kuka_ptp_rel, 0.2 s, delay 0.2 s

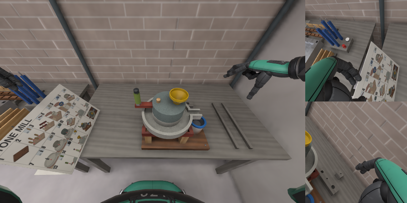R joints 42 111 -38 123 113 -31 -11, 444 -345 390, 23 11 -97, 88 40 26, 96, tips 15 -12 123, 24 106 124, 6 106 125, -10 40 66, -21 39 59. L joints 15 70 24 100 63 -103 47, 422 521 402, -2 -32 -95, -69 -68 24, 30, tips 15 -24 124, 23 -69 126, 6 -69 125, -10 -40 66, -21 -39 60. Torso joints 301. Base. Head 0 42. Camera 113 0 638, 69 0 -72, 0 -100 0

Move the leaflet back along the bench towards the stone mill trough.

R: PTP_REL {A1 -0.09, A2 -0.08, A3 0.03, A4 -0.05, A5 -0.08, A6 0.01, A7 0.03}
L: PTP_REL {A1 -1.26, A2 2.54, A3 -3.08, A4 -3.54, A5 1.42, A6 1.18, A7 5.86}
L: GRIP(29.7)
